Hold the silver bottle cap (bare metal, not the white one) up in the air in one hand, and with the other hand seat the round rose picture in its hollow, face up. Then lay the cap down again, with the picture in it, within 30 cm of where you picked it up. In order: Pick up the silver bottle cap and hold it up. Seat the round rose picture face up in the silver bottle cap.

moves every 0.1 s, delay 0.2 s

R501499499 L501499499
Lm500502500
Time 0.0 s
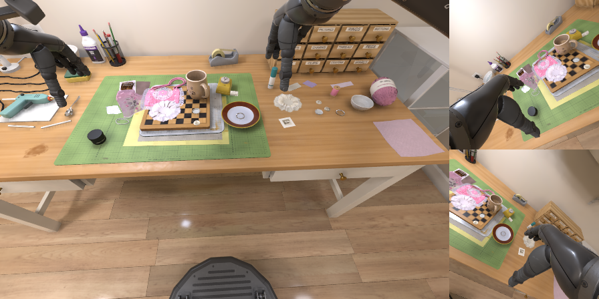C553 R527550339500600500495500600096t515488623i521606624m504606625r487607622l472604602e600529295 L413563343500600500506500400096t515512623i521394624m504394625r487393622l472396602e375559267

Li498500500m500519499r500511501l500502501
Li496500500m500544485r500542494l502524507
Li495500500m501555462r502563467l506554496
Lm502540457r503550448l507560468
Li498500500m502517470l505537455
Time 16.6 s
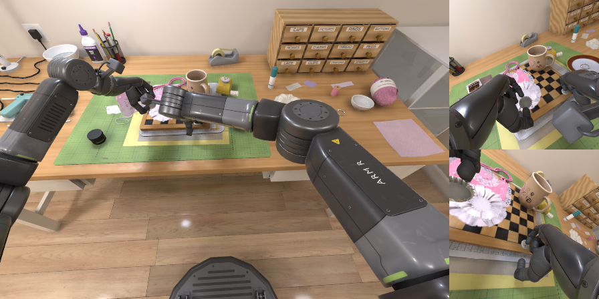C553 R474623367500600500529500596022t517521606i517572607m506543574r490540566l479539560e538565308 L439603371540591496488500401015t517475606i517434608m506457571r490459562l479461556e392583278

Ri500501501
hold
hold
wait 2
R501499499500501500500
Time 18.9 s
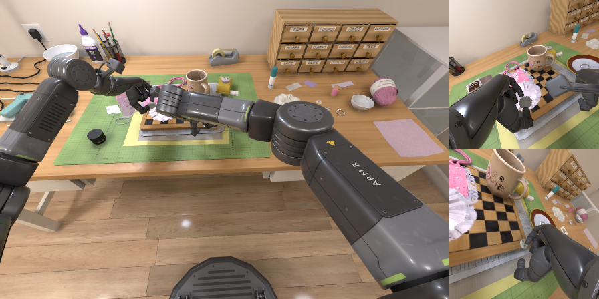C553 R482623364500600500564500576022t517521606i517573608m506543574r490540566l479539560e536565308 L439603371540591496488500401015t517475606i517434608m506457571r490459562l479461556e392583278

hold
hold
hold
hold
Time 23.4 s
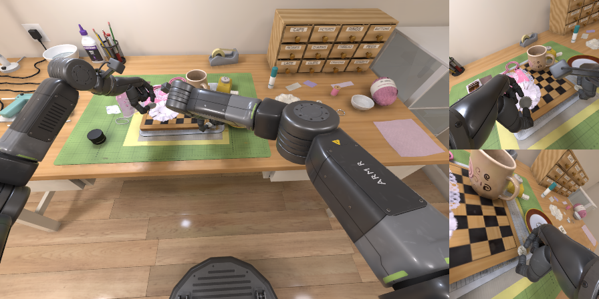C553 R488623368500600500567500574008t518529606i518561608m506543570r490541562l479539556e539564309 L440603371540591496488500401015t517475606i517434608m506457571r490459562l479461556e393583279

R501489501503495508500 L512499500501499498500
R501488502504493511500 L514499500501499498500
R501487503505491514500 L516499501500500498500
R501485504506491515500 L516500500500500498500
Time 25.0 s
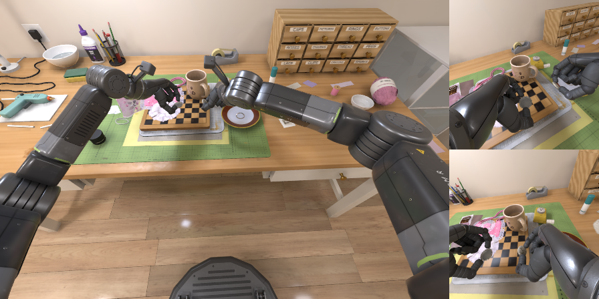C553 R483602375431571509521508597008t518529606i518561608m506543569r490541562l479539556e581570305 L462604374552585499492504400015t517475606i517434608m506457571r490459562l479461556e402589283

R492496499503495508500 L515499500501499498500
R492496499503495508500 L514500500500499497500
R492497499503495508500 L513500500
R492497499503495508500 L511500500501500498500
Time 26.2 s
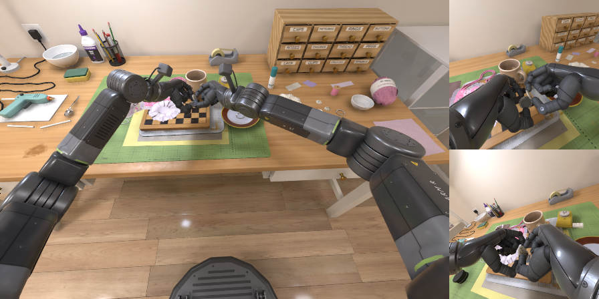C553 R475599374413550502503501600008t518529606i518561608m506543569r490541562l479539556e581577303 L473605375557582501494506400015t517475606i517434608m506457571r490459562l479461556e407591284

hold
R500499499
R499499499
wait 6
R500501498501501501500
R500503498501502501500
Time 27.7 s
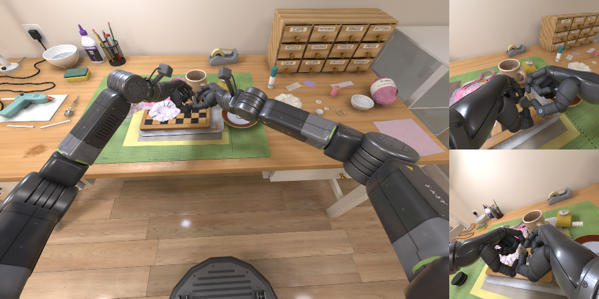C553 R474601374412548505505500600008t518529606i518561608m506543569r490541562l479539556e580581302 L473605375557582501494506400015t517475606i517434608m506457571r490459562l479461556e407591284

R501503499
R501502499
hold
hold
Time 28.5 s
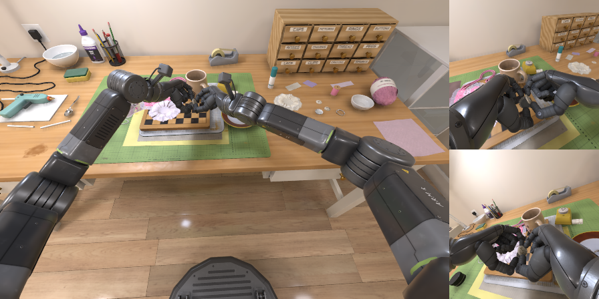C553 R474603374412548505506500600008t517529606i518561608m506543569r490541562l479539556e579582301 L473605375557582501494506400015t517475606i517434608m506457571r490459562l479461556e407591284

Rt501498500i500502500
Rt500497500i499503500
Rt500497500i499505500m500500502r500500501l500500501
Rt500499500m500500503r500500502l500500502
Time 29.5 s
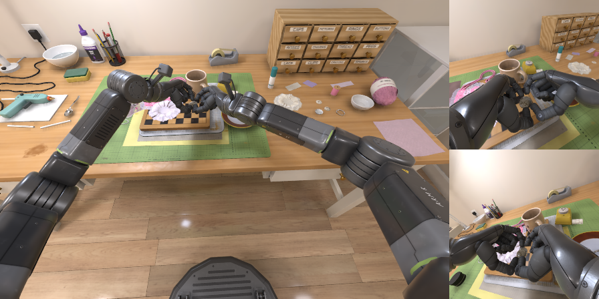C553 R474603374412547505506500600014t517526606i517567608m506543574r490541565l479539559e579582301 L473604375557582501494506400015t517475606i517434608m506457571r490459562l479461556e407591284

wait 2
R503496499
R504492499500500499500m500500501
R504490499500500496500
R502491498500500493500
R501491499500500491500
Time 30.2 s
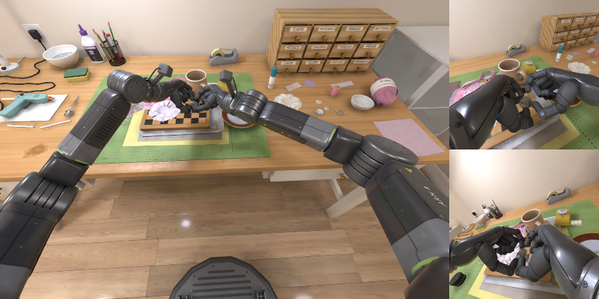C553 R475601374413549505506500600014t517526606i517567608m506543574r490541565l479539559e580580302 L473604375557582501494506400015t517475606i517434608m506457571r490459562l479461556e407591284

R501493499500500491500
R501493499500500492500
R501494498499500494500
hold
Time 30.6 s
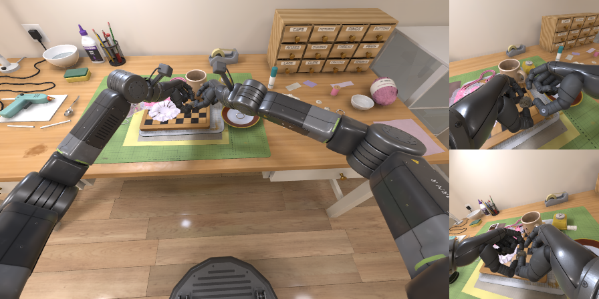C553 R476598374420560505506499600014t517526606i517567608m506543574r490541565l479539559e580574304 L473605375557582501494506400015t517475606i517434608m506457571r490459562l479461556e407591284

R500498499500500499500
hold
hold
Ri500501500
Rt513507503i500508503m500500506r500499501
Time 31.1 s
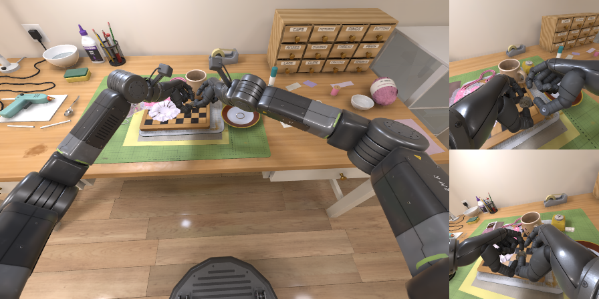C553 R476598374422562505506499600014t517526606i517567608m506543574r490541565l479539559e579572305 L473605375557582501494506400015t517475606i517434608m506457571r490459562l479461556e407591284

Rt536524500i500533509m498511531r500497515l501498505
Rt546542489i504557501m497554550r496523547l497506529
Rt534554474i507558489m498597527r492575548l487541544
Rt506555467i509540481m500596493r492604511l477575524
Rt491539474l484574496
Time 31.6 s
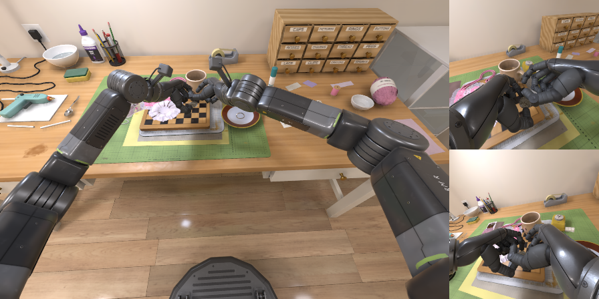C553 R476598374422562505506499600023t561556604i519615616m503574622r488548602l481541580e579572305 L473604375557582501494506400015t517475606i517434608m506457571r490459562l479461556e407591284

Rt491517488i503504496m501511492r500526487l494534489
Rt499499501i498490509m500491506r501502499l499509493
Rt497485511i491461526m499457519r502476515l501493504
Rt488471514i491430526m500414501r504428510l507464512
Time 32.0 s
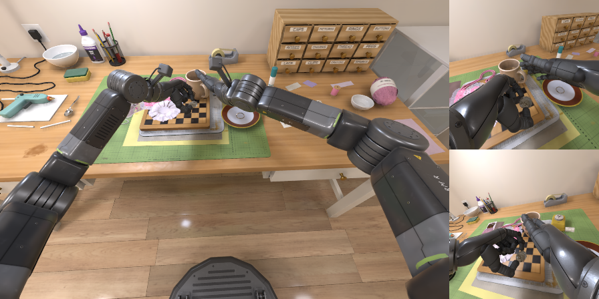C553 R476598374422562505506499600027t561602573i526640600m504648608r482639603l458614593e579572305 L473604375557582501494506400015t517475606i517434608m506457571r490459562l479461556e407591284

Rt475461509i495422513m502410465r507407474l516431493
Rt467459496i499450501m503444454r506434452l517435465
Rt476471493i501482497r503475458l505464458 L501498499
Ri500496499r501497483l504492474
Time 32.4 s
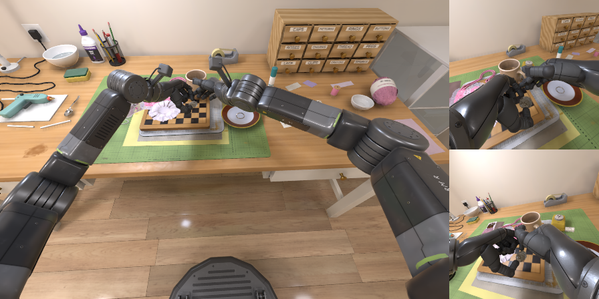C553 R476598374422562505506499600000t542568588i516560628m505550597r488549599l473558597e580572305 L473605375557582501494506400015t517475606i517434608m506457571r490459562l479461556e407591284

Rt494495498i501496499m500499494r500499493l503500492
Rt498498499m500500495r500500495l502501497
R499501498t498498499
R497503498
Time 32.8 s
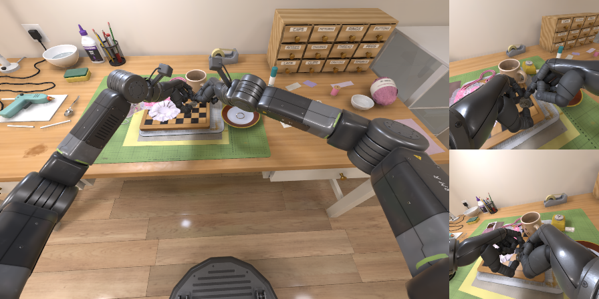C553 R476598374422562505506499600000t523546582i517550625m506544577r490540568l477538561e579573305 L473604375557582501494506400015t517475606i517434608m506457571r490459562l479461556e407591284

R496504498
R497504498
R498502498t499500500
hold
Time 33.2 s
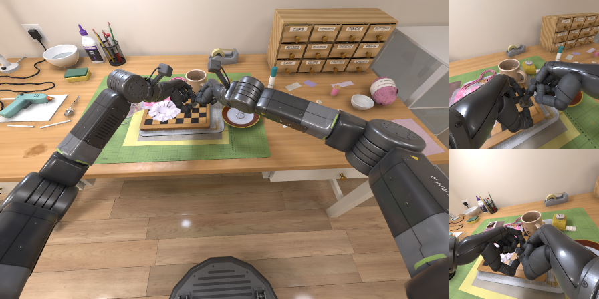C553 R475600374422562505506500600000t522544581i517548625m506544574r490540566l478539559e578574305 L473604375557582501494506400015t517475606i517434608m506457571r490459562l479461556e407591284

hold
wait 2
R501500499
hold
R501501499
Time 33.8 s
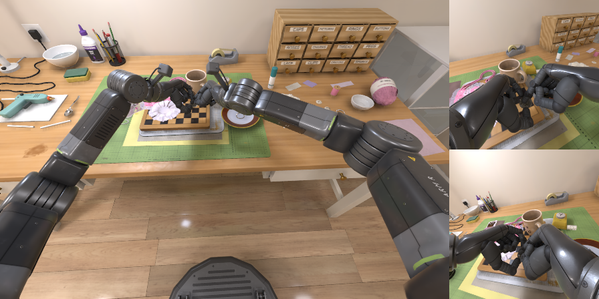C553 R474600374422562505506499600000t521544581i517548625m506544574r490540566l478539559e578574305 L473604375557582501494506400015t517475606i517434608m506457571r490459562l479461556e407591284

R500498499 Lt500499500i501503498
R500498499
hold
hold
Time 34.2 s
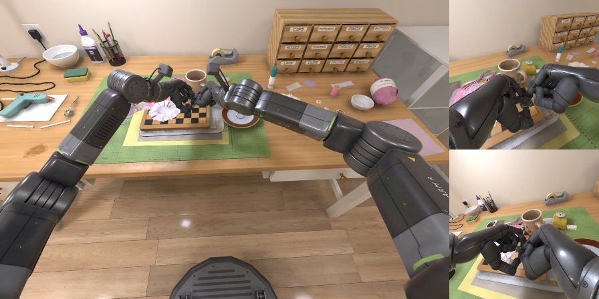C553 R474600374422562505506499600000t521544581i518548625m506544574r490540566l478539559e578574305 L473605375557582501494506400015t517476607i518435608m506457571r490459562l479461556e407591284

hold
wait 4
R502499499
R504499499
R505499499
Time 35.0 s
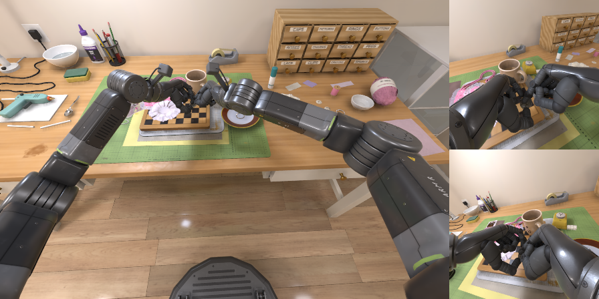C553 R475600374422562505506499600000t521544581i518548625m506544574r490540566l478539559e578574305 L473604375557582501494506400015t517476607i518435607m506457571r490459562l479461556e407591284

R505499498
R504500498
R503501499
R502502499i499500500 Lt500498499i500502500
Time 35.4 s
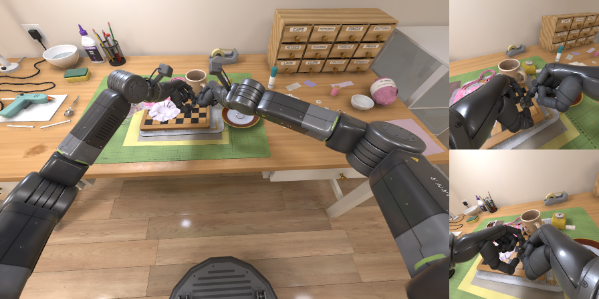C553 R476600373422562505506499600000t521544581i518548625m506544574r490540566l478539559e580574304 L473605375557582501494506400015t517476607i518435607m506457571r490459562l479461556e407592284

R502501500
R502500500
R502499499
R502499499
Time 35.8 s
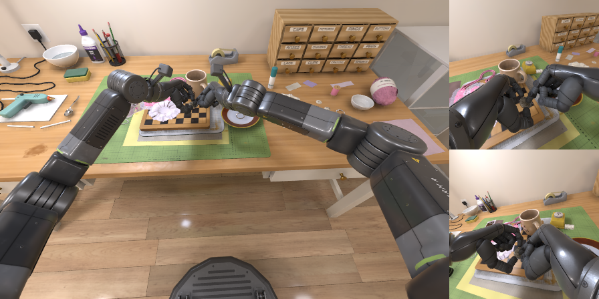C553 R477601374422562505506500600000t521544581i517548625m506544574r490540566l478539559e580574304 L473604375557582501494506400015t518475607i517434609m506457571r490459562l479461556e407591284

R502499499
hold
hold
hold
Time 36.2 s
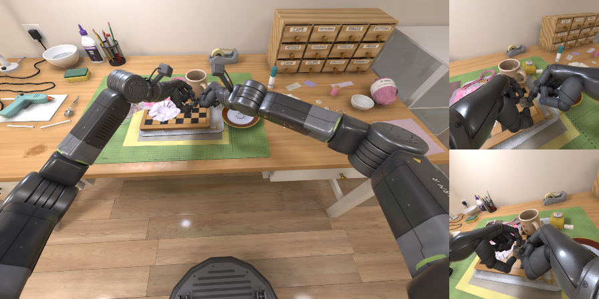C553 R477601374422562505506499600000t521544581i517548625m506544574r490540566l478539559e581574304 L473604375557582501494506400015t518475607i517434609m506457571r490459562l479461556e407591284

R500499499500500502500 L501499499500500502500
R501499499500500503500 L501498499500500505500
R501499499501500506500 L502497499501500509500
R501499498501500508500 L502498499501500511500
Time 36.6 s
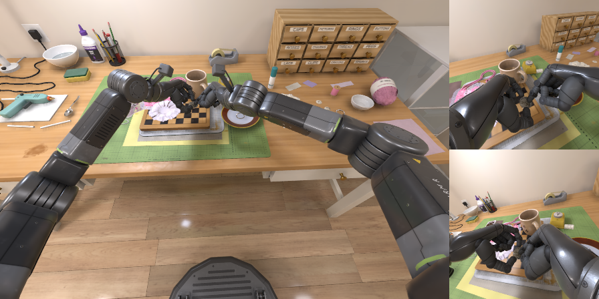C553 R477601374420560505506500600000t521544581i517548625m506544574r490540566l478539559e581575304 L473604375554584501494505400015t518475607i517434609m506457571r490459562l479461556e407591285

R501500498500500509500 L502498499501500512500
R501499498501500509500 L501497499501500512500
R501499499501500510500 L502498498501500513500
R501500498501500510500 L502498498501500513500
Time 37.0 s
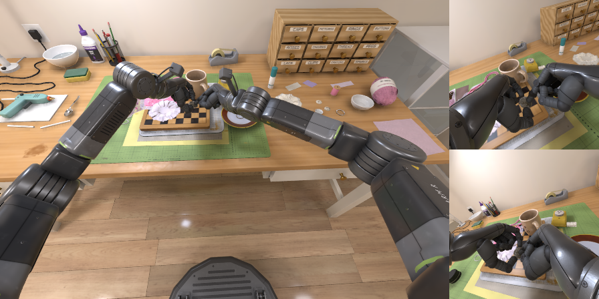C553 R477601374414550505506499600000t521544581i517548625m506544574r490540566l478539559e582580301 L473604375540592503493506400015t518475607i517434609m506457571r490459562l479461556e409587288

R501500499501500510500 L502498499501500512500
R500500498500500509500 L502498499501500512500
R500500498500500509500 L501498499500500512500
R500499498501500509500 L502498499500500512500
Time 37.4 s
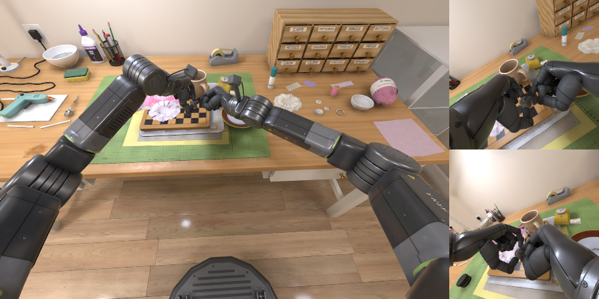C553 R477601373408538506506499600000t521544581i517548625m506544574r490540566l478539559e583586298 L473604375523597504492506400015t518475607i517434609m506457571r490459562l479461556e411584291

R501499499501500507500 L501499499501500510500
R500499498500500505500 L501499499501500507500
hold
L500498499500500501500
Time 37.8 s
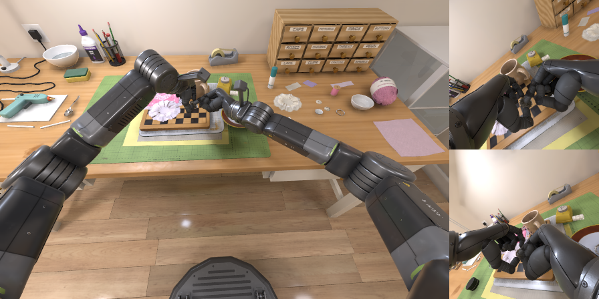C553 R477601373404528506506499600000t521544581i517548625m506544574r490540566l478539559e583590296 L473604375509599505492505400015t518475607i517434609m506457571r490459562l479461556e414581293

hold
R500499499
L501499499
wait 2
R498498499
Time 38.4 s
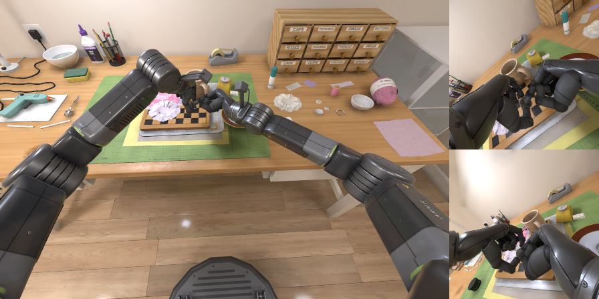C553 R477601373404528506506500600000t521544581i517548625m506544574r490540566l478539559e583590296 L473604375508600504492505400015t518475607i517434609m506457571r490459562l479461556e414581294

R496497500
R495498500
R496499499
R498500499
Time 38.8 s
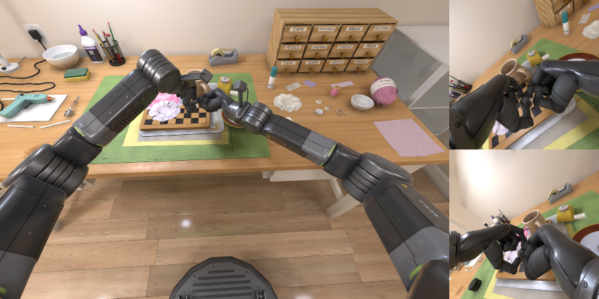C553 R476600373404528506506500600000t521544581i517548625m506544574r490540566l478539559e581590297 L473604375508600504492505400015t518475607i517434609m506457571r490459562l479461556e414581294

R499500499
R499500499
R499500499
hold
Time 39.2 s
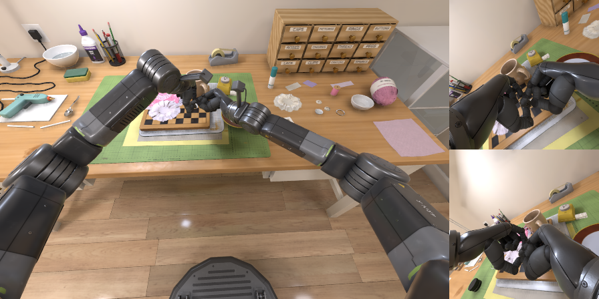C553 R475601373404528506506500600000t521544581i517548625m506544574r490540566l478539559e581591297 L473604375508600504492505400015t518475607i517434609m506457571r490459562l479461556e414581294

hold
R501498499
R503497499
R508497499
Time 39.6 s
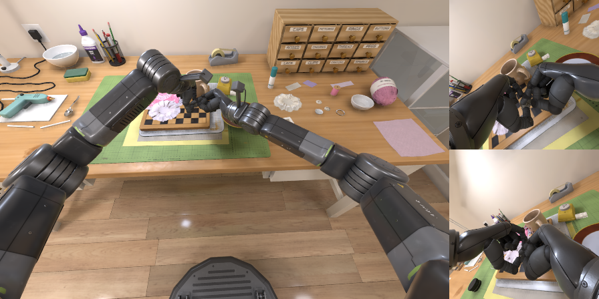C553 R475601373404528506506500600000t521544581i517548625m506544574r490540566l478539559e581591297 L473604375508600504492505400015t518475607i517434609m506457571r490459562l479461556e414581294

R512497499
R516498500
R516499500
R511500500
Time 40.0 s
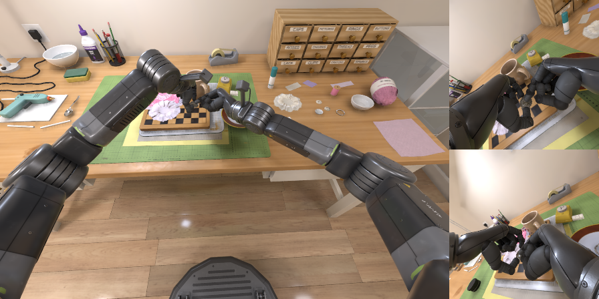C553 R480600373404528506506500600000t521544581i517548625m506544574r490540566l478539559e584589296 L473604375508600504492505400015t518475607i517434609m506457571r490459562l479461556e414581294

hold
hold
hold
hold
R505496498501500498500
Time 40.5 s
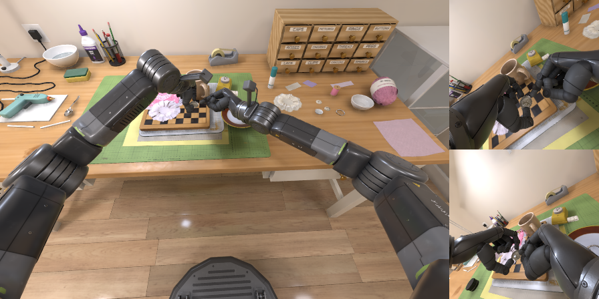C553 R482601374404528506506500600000t521544581i517548625m506544574r490540566l478539559e587588296 L473604375508600504492505400015t518475607i517434609m506457571r490459562l479461556e414581294

R511494496501500496500 L500500499
R519491495501500493500 L499504501500499499500
R526488493501499490500 L497510504500499498500
R533485493501499487500 L495519508499499497500
R535484492501499486500e530458497 L495524510499500496500
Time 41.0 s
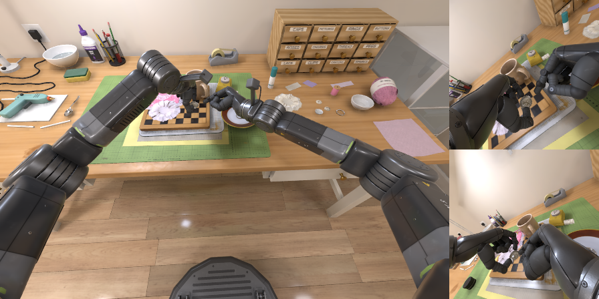C553 R488599373406535506506498600000t521544581i517548625m506544574r490540566l478539559e594581295 L473606375509599504493505400015t518475607i517434609m506457571r490459562l479461556e414582293

R533485492501499487500e526460495 L496525508499500496500
R529486492501499488500e521466494 L497521505500500497500
R521490494501499491500e514476495 L498519502
R513494496501499494500e508485497 L498516500
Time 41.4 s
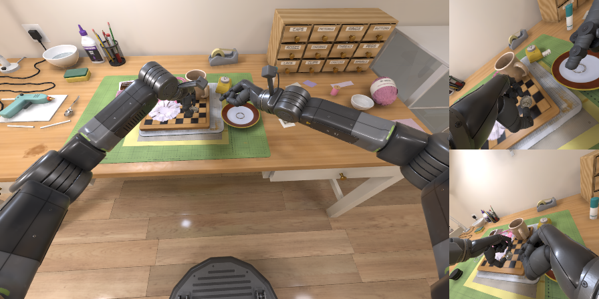C553 R502594370414551506504496600000t521544581i517548625m506544574r490540566l478539559e605566293 L471615379514599503493504400015t518475607i517434609m506457571r490459562l479461556e415586292

R506497498 L499511499
L499507499
L499504500
L500503499
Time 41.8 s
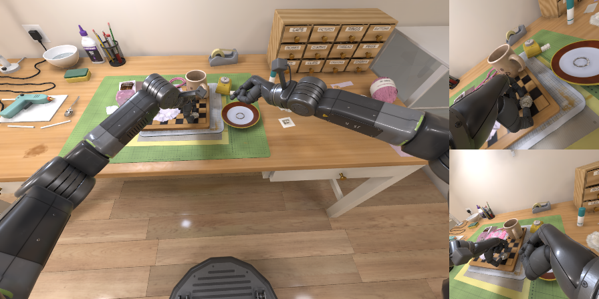C553 R507592369418557506503494600000t521544581i517548625m506544574r490540566l478539559e607562292 L470622380515599503493504400015t518475607i517434609m506457571r490459562l479461556e414588291

L500501499
hold
hold
hold
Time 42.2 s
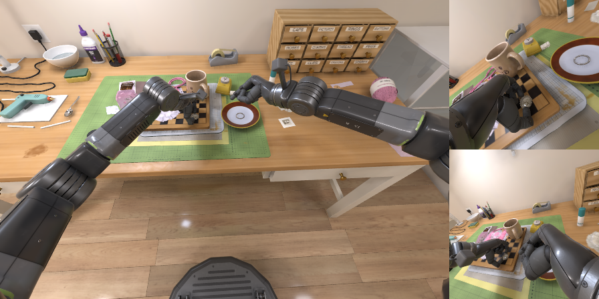C553 R507592369418557506503494600000t521544581i517548625m506544574r490540566l478539559e607562292 L471623380515599503493504400014t518475607i517434608m506457571r490459562l479461556e415589291

hold
L498500499
R499498499
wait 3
Lt499500500i500502499
Lt499500500i500501500
Lt500501500i500499500
Lt500502500i500498500
Lt500503500i500497500
